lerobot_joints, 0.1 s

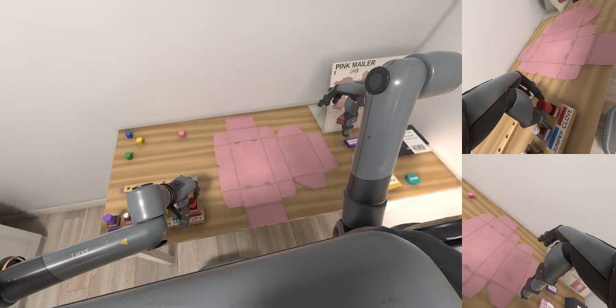R joints 6 16 24 138 25 -111 -2, 436 -382 321, 0 0 -100, 100 0 0, 96, tips 17 -13 122, 29 106 123, 6 107 125, -18 107 121. L joints 20 59 -72 133 9 -58 53, 367 68 100, -6 4 -100, -81 58 7, 10, tips 16 -28 123, 25 -63 124, 6 -45 64, -14 -42 57. Torso joints 769. Base. Camera 119 -15 711, 54 -12 -83, -21 -98 0
{"right_j1.pos": 6.5, "right_j2.pos": 15.5, "right_j3.pos": 23.6, "right_j4.pos": 138.1, "right_j5.pos": 25.4, "right_j6.pos": -111.3, "right_j7.pos": -2.4, "right_grip.pos": 100, "right_thumb_x.pos": 16.9, "right_thumb_y.pos": -12.7, "right_thumb_z.pos": 121.9, "right_index_x.pos": 29.1, "right_index_y.pos": 106.0, "right_index_z.pos": 123.5, "right_middle_x.pos": 5.6, "right_middle_y.pos": 107.0, "right_middle_z.pos": 124.6, "right_ring_x.pos": -18.0, "right_ring_y.pos": 106.8, "right_ring_z.pos": 121.1, "left_j1.pos": 20.4, "left_j2.pos": 59.0, "left_j3.pos": -72.2, "left_j4.pos": 133.3, "left_j5.pos": 9.1, "left_j6.pos": -57.8, "left_j7.pos": 53.2, "left_grip.pos": 10, "left_thumb_x.pos": 16.2, "left_thumb_y.pos": -28.0, "left_thumb_z.pos": 123.4, "left_index_x.pos": 25.0, "left_index_y.pos": -63.3, "left_index_z.pos": 124.5, "left_middle_x.pos": 5.6, "left_middle_y.pos": -45.1, "left_middle_z.pos": 63.6, "left_ring_x.pos": -13.5, "left_ring_y.pos": -42.3, "left_ring_z.pos": 56.5, "t1.pos": 768.7, "forward.pos": 0.0, "left.pos": 0.0, "turn_left.pos": 0.0}

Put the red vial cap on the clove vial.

{"right_j1.pos": 6.5, "right_j2.pos": 15.5, "right_j3.pos": 23.6, "right_j4.pos": 138.1, "right_j5.pos": 25.4, "right_j6.pos": -111.3, "right_j7.pos": -2.4, "right_grip.pos": 100, "right_thumb_x.pos": 16.8, "right_thumb_y.pos": -12.7, "right_thumb_z.pos": 121.9, "right_index_x.pos": 29.1, "right_index_y.pos": 105.9, "right_index_z.pos": 123.5, "right_middle_x.pos": 5.6, "right_middle_y.pos": 107.0, "right_middle_z.pos": 124.6, "right_ring_x.pos": -18.0, "right_ring_y.pos": 106.8, "right_ring_z.pos": 121.1, "left_j1.pos": 20.0, "left_j2.pos": 58.6, "left_j3.pos": -72.4, "left_j4.pos": 132.5, "left_j5.pos": 8.6, "left_j6.pos": -57.2, "left_j7.pos": 53.2, "left_grip.pos": 0, "left_thumb_x.pos": 20.2, "left_thumb_y.pos": -44.9, "left_thumb_z.pos": 119.0, "left_index_x.pos": 24.0, "left_index_y.pos": -47.0, "left_index_z.pos": 118.5, "left_middle_x.pos": 5.6, "left_middle_y.pos": -44.7, "left_middle_z.pos": 63.8, "left_ring_x.pos": -13.4, "left_ring_y.pos": -42.4, "left_ring_z.pos": 56.4, "t1.pos": 768.7, "forward.pos": 0.0, "left.pos": 0.0, "turn_left.pos": 0.0}
